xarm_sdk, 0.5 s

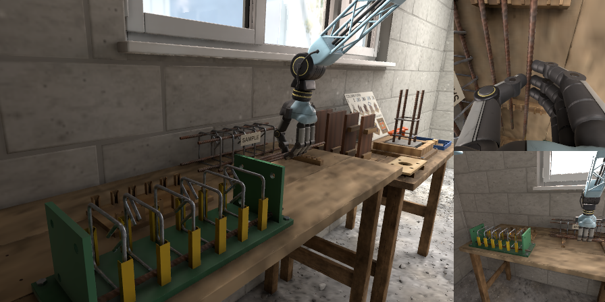R 567 -597 57, 16 -3 -99, -98 13 -16, 4, tips 0 -16 176, 30 12 178, 0 11 178, -30 10 178. Camera 132 344 318, 58 -78 -25, -80 -60 2
arm.set_servo_cartesian([566.6, -597.2, 57.0, -170.7, -0.5, -97.6])
arm.set_gripper_position(21)
arm.move_thumb(0.0, -16.1, 175.7)
arm.move_index(30.3, 11.5, 177.7)
arm.move_middle(0.0, 11.1, 177.9)
arm.move_ring(-30.3, 10.5, 178.3)

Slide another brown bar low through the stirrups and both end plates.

arm.set_servo_cartesian([487.5, -530.7, 54.9, -178.4, 0.0, -97.6])
arm.set_gripper_position(0)
arm.move_thumb(0.0, 10.3, 162.4)
arm.move_index(30.3, -1.5, 171.8)
arm.move_middle(0.0, -2.9, 172.0)
arm.move_ring(-30.3, -4.3, 171.4)
